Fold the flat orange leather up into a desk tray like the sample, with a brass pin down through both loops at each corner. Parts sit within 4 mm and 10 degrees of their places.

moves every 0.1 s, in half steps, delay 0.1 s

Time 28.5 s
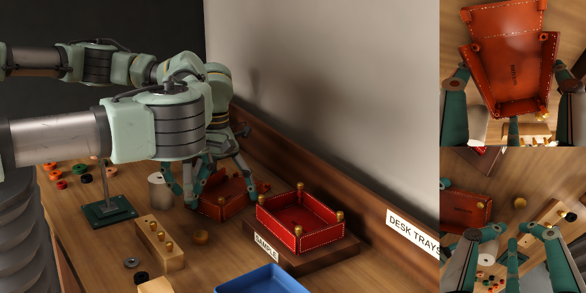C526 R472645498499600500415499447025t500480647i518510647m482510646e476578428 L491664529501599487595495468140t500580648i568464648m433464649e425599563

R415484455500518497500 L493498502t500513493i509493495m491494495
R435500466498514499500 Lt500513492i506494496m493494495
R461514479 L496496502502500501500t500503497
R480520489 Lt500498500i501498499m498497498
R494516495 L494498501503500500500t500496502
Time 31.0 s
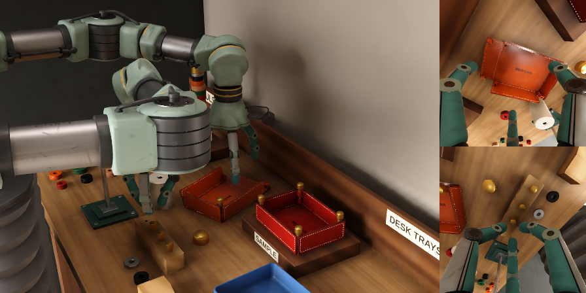C526 R459646491500600500410500456025t500480647i518510647m482510646e477580424 L498651538498600495503495400132t500574647i564463647m436463647e432582560

L517498514497578498500
L514498514500574497500
L514498511500570497500
L511508509500558497500
L508518506498544499500
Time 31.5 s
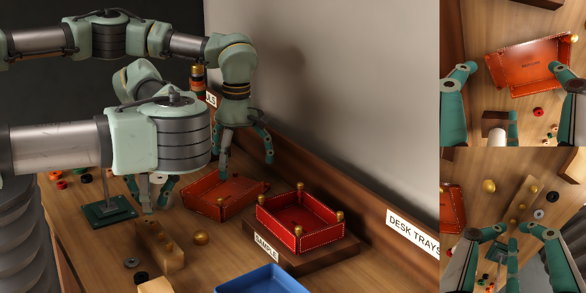C526 R459646491500600500410500456025t500480647i518510647m482510646e477580424 L502651542496600495451494413132t500574647i564463647m436463647e435581556

L503528502498526499500
L500526500
L498518499
L497506498
hold
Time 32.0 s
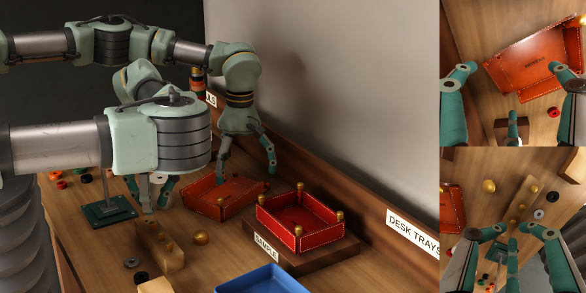C526 R459646491500600500410500456025t500480647i518510647m482510646e477580424 L503656542496600494442493419132t500574647i564463647m436463647e436584554

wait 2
R500506497 L500504497500504500500
R497518498 L501514498500508500500
R497532498 L504528498500512500500
R497538498 L505534497502514501500
R498538496 L504536498
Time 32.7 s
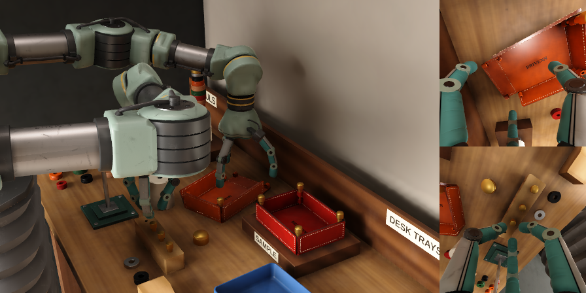C526 R459650491500600500410500456025t500480647i518510647m482510646e477584424 L504660542496600494438493422132t500574647i564463647m436463647e437586552

R498532496t500505499i496498500m503499500 L501532498501506498500
R498526496t500506499m504498500 L498526499
R498520499t500506500i496497500 L497518498t500496500i496502500m504502500
Rt500504500i495497500m504498500 Lt500488500i490506500m510506500
Rt500504500i495497500m504498500 L497504498i490506500m510506500
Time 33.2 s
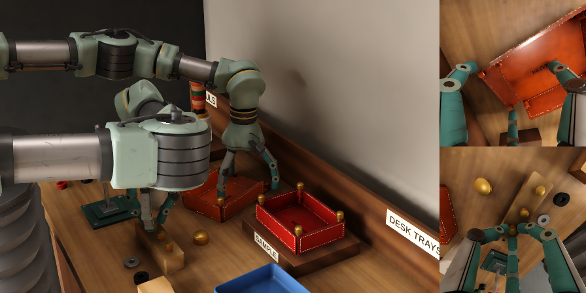C526 R459657491500600500410500456016t500486647i514508647m485508646e477588424 L505667542496600495435494424128t500572647i562464647m438464647e438590549

Rt500505500i495498500m504498500 Lt500491500i490506500m510506500
Rt500499500i499500500m504498500 L495498496501500498500i501499500m500500501
Rt500502499i496498498m503498499 Lt500496499m500499500
Rt500506496i490494494m508495495 L495498496501500498500t500505500i496501501m505502501
Rt500509495i489493493m509495494 L496498499501500498500t500503501i489505501m510506501
